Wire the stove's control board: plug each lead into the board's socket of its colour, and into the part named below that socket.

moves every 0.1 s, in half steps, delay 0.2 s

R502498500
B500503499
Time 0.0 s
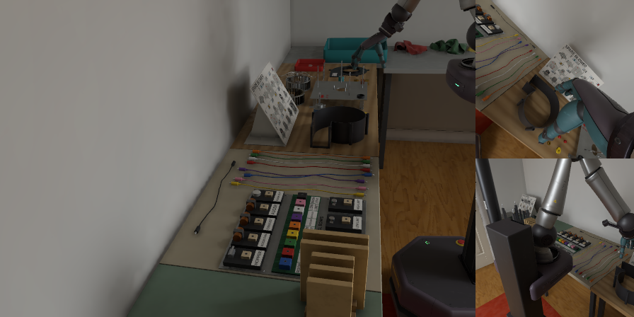C527 R629638708500600500401500510096t515488623i521606624m504606625r487607622l472604602e677516659

B501510497
B502521495
B503532492
B504543490
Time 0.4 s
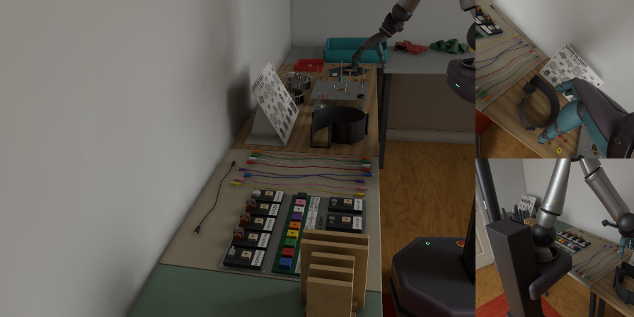C527 R629638707500600500401500511096t515488623i521606624m504606625r487607622l472604602e677516658

B505551487
B506557486
B507562484
R502500500 B507566484
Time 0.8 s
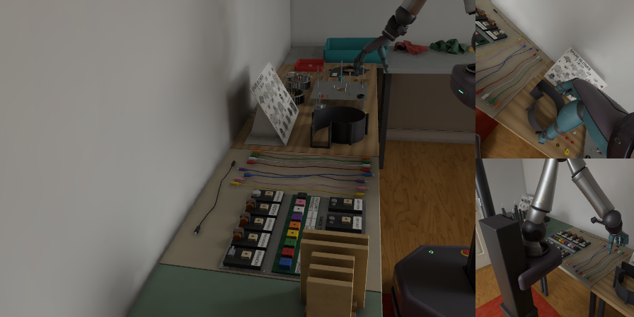C527 R628637691500600500401500514096t515488623i521606624m504606625r487607622l472604602e674516643

B507569483
B507569483
B507568482
B507565483
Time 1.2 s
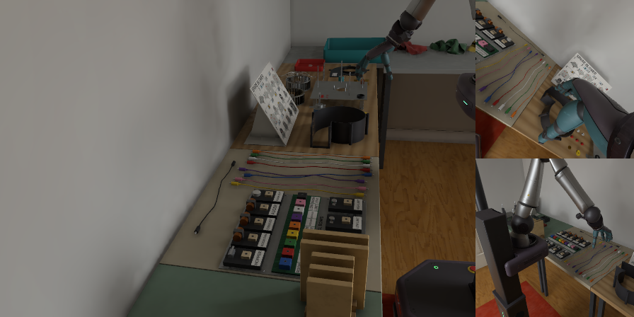C527 R624638668500600500402500519096t515488623i521606624m504606625r487607622l472604602e669516618

B506560485
B505554487
B504546489
B503537490
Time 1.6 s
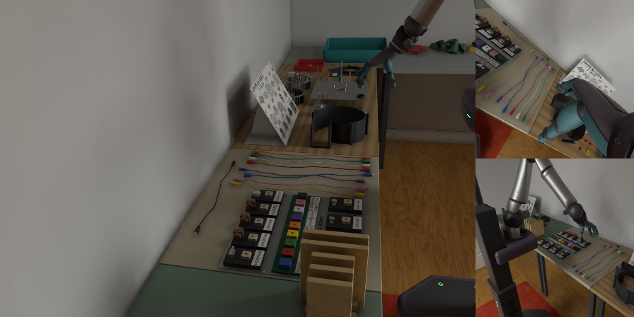C527 R620638646500600500403500523096t515488623i521606624m504606625r487607622l472604602e662516594

B503527493
B502517496
B502507498
B509500499
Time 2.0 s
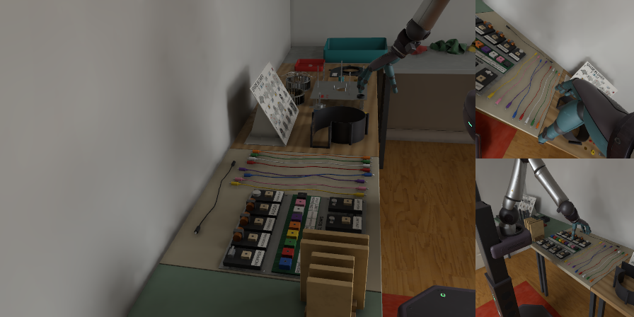C527 R617637634500600500403500526096t515488623i521606624m504606625r487607622l472604602e657516579

B522499500
B537500501
B549501500
B556500500
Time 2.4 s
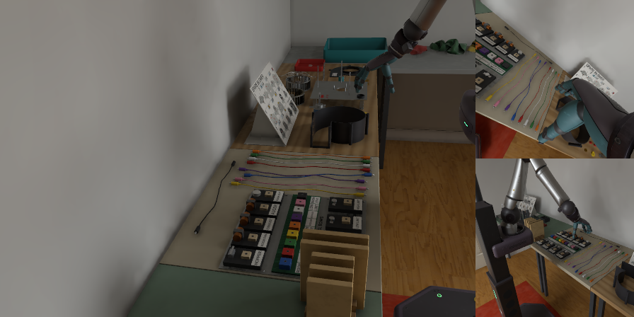C527 R613637635500600500404500526096t515488623i521606624m504606625r487607622l472604602e653516579

B558500500
B556500500
B549500499
B539500500
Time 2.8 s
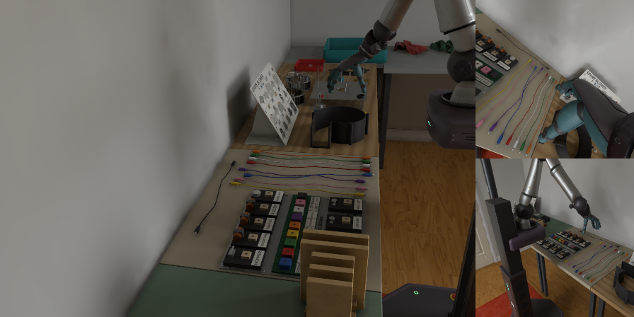C527 R589638641500600500403500526096t515488623i521606624m504606625r487607622l472604602e632516585

B525500500
B510500500
hold
hold
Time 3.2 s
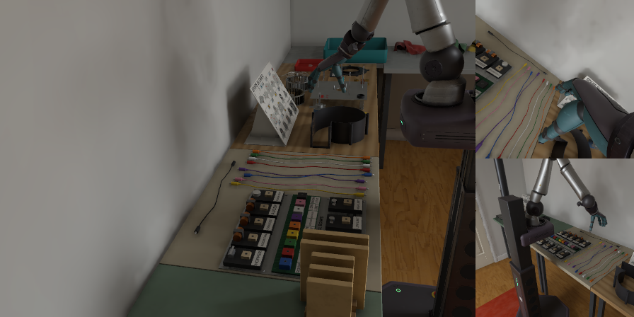C527 R574638645500600500403500526096t515488623i521606624m504606625r487607622l472604602e615516589

hold
hold
hold
hold
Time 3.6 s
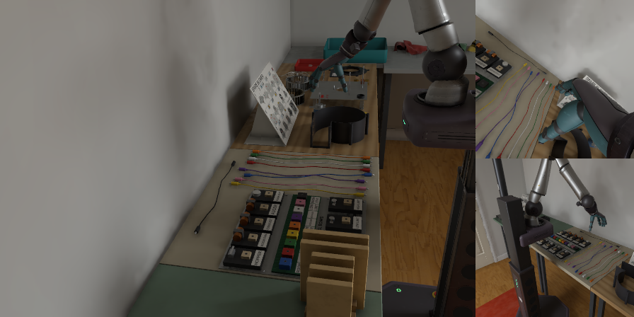C527 R576637645500600500403500526096t515488623i521606624m504606625r487607622l472604602e615516589

hold
hold
Rm500499500
Ri498500500m500485500r500492501l500499501
Ri496500500m500453485r500462496l502480507
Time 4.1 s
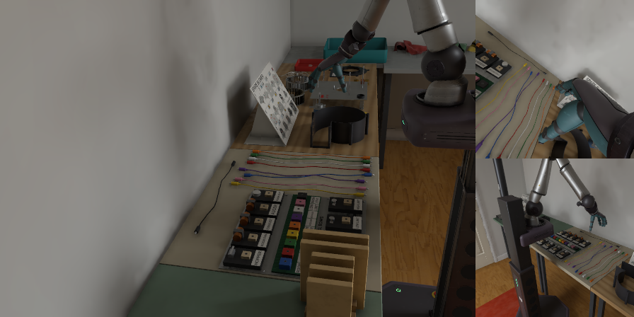C527 R575638645500600500403500526096t515488623i521606624m504606625r487607622l472604602e615516589

Ri495500500m501444465r502437471l505448499
Ri496500500m502456453r502445450l507437472
Rm502481463r502471450l505456452
Rr501494471l502485459
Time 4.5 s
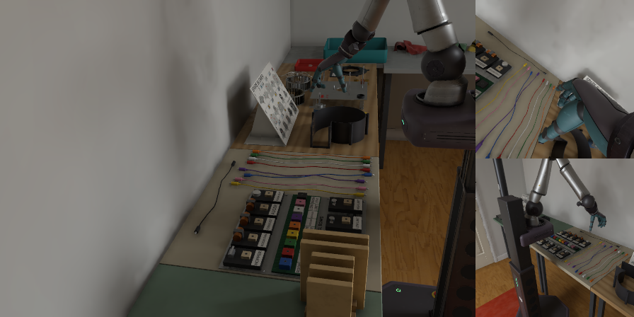C527 R575638645500600500403500526077t515488623i517605624m505554603r488555608l475568608e615516589

Rl500500480
Rr501501497
R491500496t500511501i500484500m500500499l501500498
R470500489i500483499
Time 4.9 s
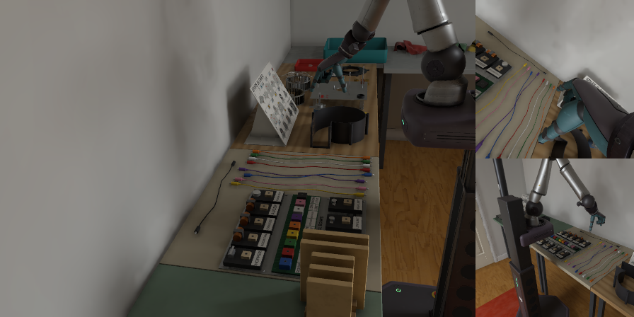C527 R575638645500600500403500526072t515488623i515605624m506544575r490540567l478539561e615516589

R446506483497506505500t500513501i500485496
R428512477492516510500t500509497
R414524470487526520500t500505499
R405538467483536529500t500505497
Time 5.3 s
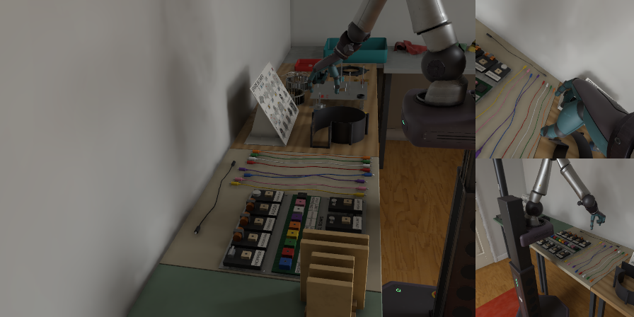C527 R569638643499600499404499528050t515500624i515587622m506544574r491541566l479539560e614517589

R402556465482542534500t500506502i500494500m500500499r500500499l500500499
R407572466482544534500t500500501i500501500m500499500r499500500l500501500e403558525
R412584469486544533500t500500498i500501500m500499500e382576514
R410598469490546534500t499499496e362598500
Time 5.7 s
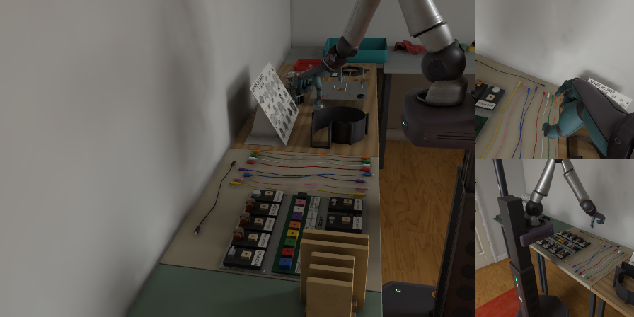C527 R552645637481598491413488548042t515507623i515584621m506544574r491541566l479539559e606521593

R405610468492552533500t498500497e354618488
R398620466495558530500t500500498m500501500l500499500
R390624466496564524500t500499500
R388620467496566516500t499500500
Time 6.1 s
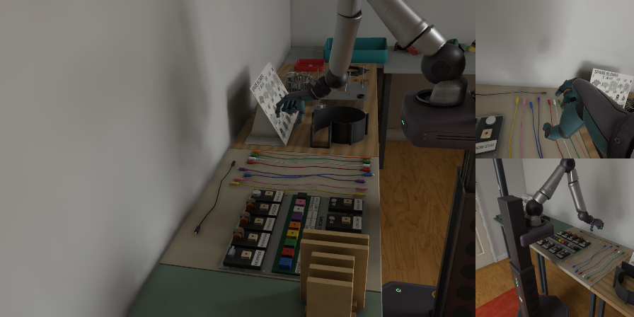C527 R534663632460591491434478572043t514507620i515587621m506543574r490541566l479540560e584536594

R393612468494566508500t500499500
R401602469492562502500
R413592473489558497500t501500500e448600408
R422582477486554493500e466586455
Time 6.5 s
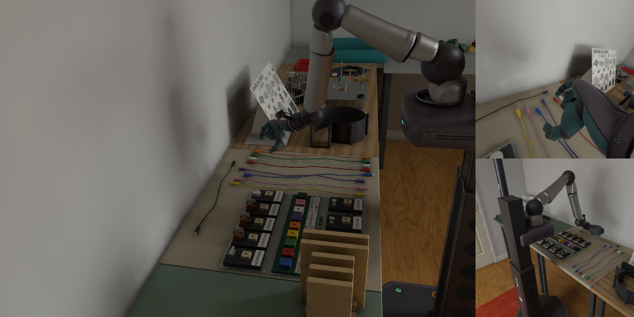C527 R514683627452588506468477592044t514506620i515587621m506544574r490541566l478539560e563559582

R428580483482554492500e481578521
R433584488475558490500e489588571
R443584496472558489500e497594585
R456578499472550489500
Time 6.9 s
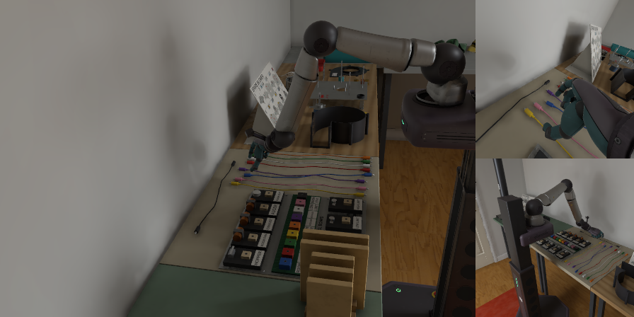C527 R500698624458590513499485599044t515507620i515587621m506544574r490541566l478539560e556575573

R471560501480534493500
R488534501489518497500
hold
hold
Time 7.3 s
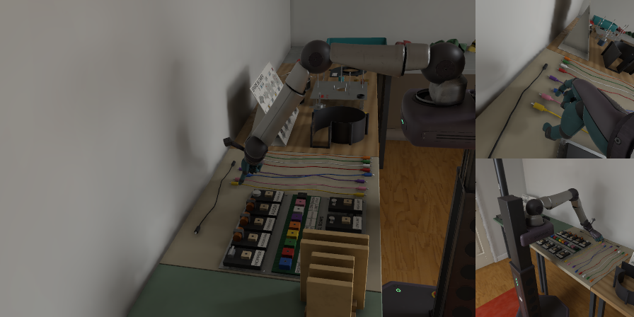C527 R493712623467594510526499596044t515507620i515587621m506544574r490541566l478539560e556591585

hold
R500498502
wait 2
R484498494498500492500
R465498486496500483500
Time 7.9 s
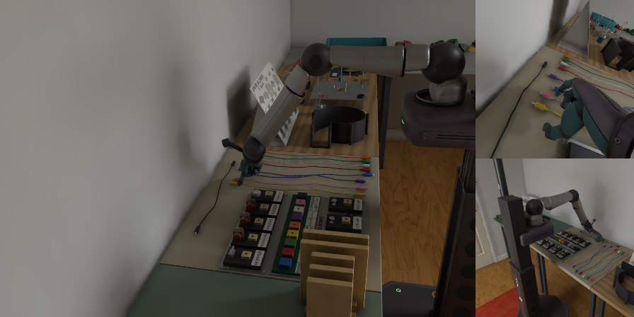C527 R492712623467594510528500596044t515507620i515587621m506544574r490541566l478539560e556593586

R452500481492502475500
R454504481491502473500
R470516487493502481500
R488528493
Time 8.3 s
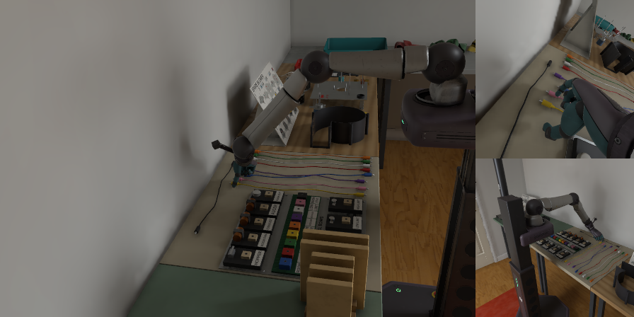C527 R487713621477597507528500596044t515507620i515587621m506544574r490541566l478539560e556599587

R500532498
R501526498
R500516492
R498506484
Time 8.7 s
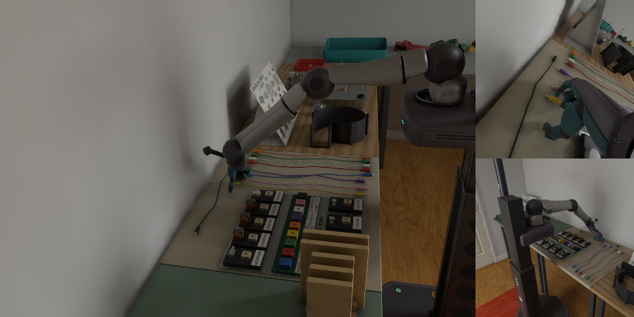C527 R484717619484599505529500596044t515507620i515587621m506544574r490541566l478539560e557612585

R495502472
R493502463
R489502457t500498500
R491502457t500497500
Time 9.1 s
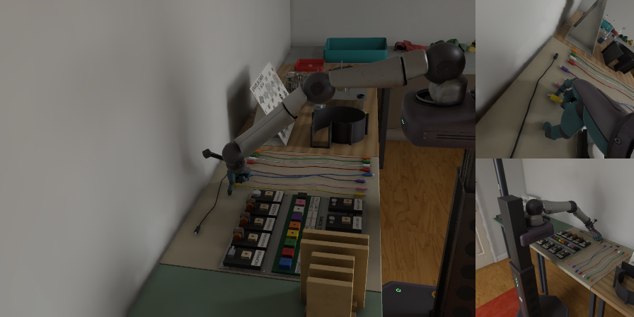C527 R483718616483598505529500596042t515508620i515587621m506544574r490541566l478539560e557615583

R494502469
hold
Rt499497500
hold
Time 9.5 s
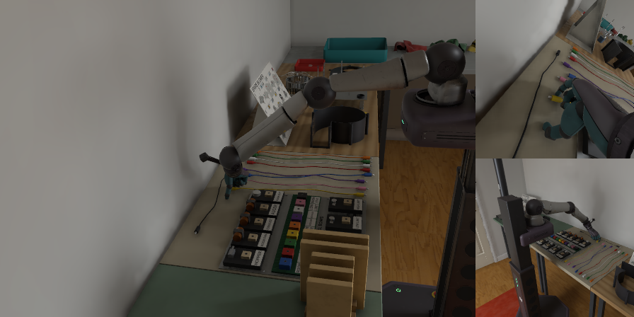C527 R481718610483598505529500596043t516508620i515587621m506544574r490541566l478539560e557617579

hold
R504492501t500504495i501491488
R507486504t501512487i501488487
R508480506503500505500i501490489
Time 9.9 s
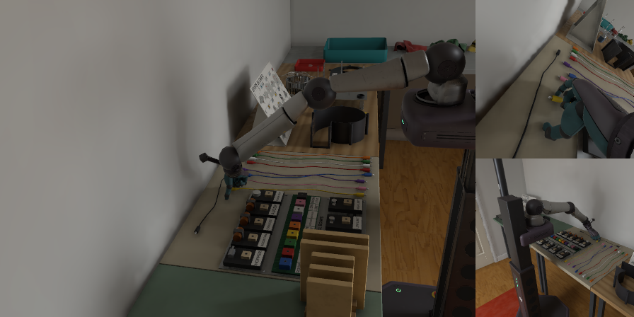C527 R481718610483598505529500596043t516507620i515587621m506544574r490541566l478539560e557617578

R510480508503500512500t501510491i501491496
R514482507504500516500t501507497i501494499
R519484510504500516500t500504499i500495500
R523486511503500514500i500496500
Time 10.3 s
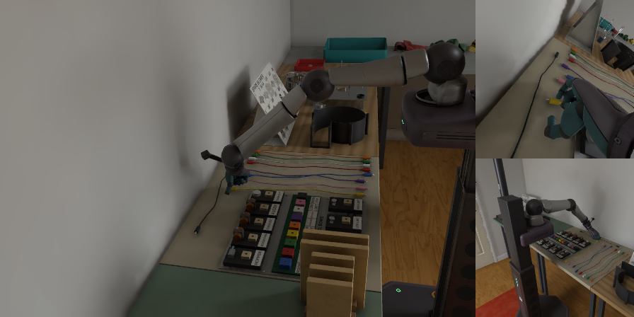C527 R481716611479598506529500596023t517520607i517572608m506544574r490541566l478539560e556611580

R526486512503500512500
R528488512502500510500t500502500e498458500
R528490511502500508500t501503500e497466497
R525492510502500508500
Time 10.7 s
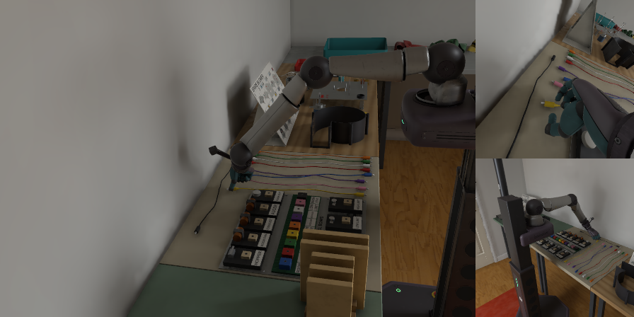C527 R485714612471595508528500596017t517523606i517567608m506544574r490541566l478539560e555602582

R521492509501500506500t500504499i501494498m500500499r500500499l501500499
R516496506t500502500i500499500m500499500r501500500l501500500
Rt500505498i501495498m500500499r500500499l500500499
Rt500500501i499503501m500500501r500500501l500501500
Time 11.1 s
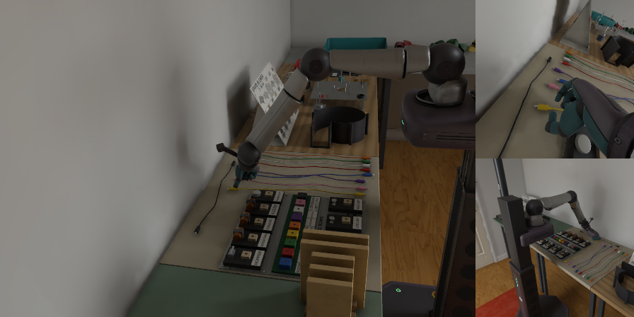C527 R488712614467594509528500596012t517527606i518565607m506544574r490540566l479539559e555596582

R502498501
Rt500498501l500500501
Ri500501500
hold
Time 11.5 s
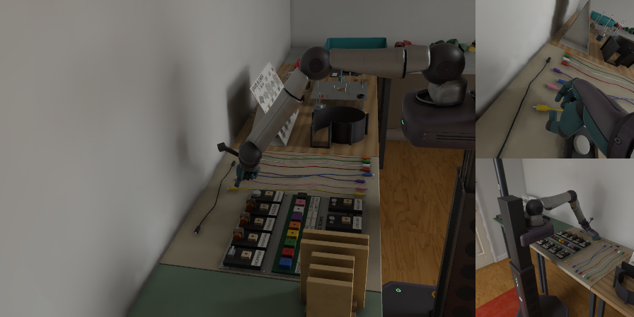C527 R489712614467594509528500596012t517528607i517566608m506544574r490540566l479540559e555595582

Rr500500499
R502498501
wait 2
R500508508502470501500
R496522516502444501500
R483540515500446502500
R473548507498470500500
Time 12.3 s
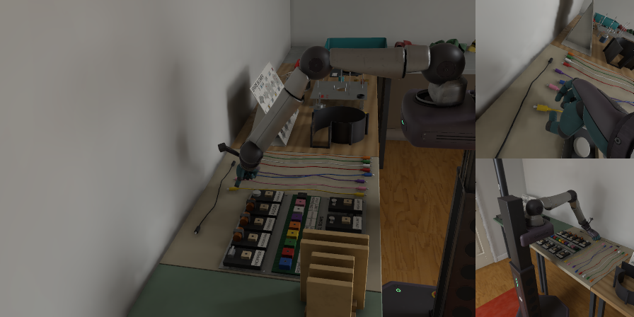C527 R489713615466594507520499598012t517528606i517567608m506544574r490540566l478539560e555594582

R476544502
R487530499500498500500
R498514500
hold
